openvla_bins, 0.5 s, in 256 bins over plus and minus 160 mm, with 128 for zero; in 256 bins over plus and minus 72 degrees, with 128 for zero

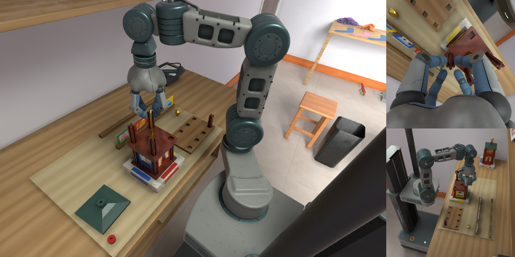R -140 -60 660, -8 72 69, -55 54 -63, 30, tips 0 -24 157, 24 0 157, 0 24 157, -25 0 157. Base. Camera 655, 8 -72 -68

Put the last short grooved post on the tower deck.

165 98 138 128 128 128 47 128 128 128 128 128 128 128 128 128 128 128 128 128 128 128
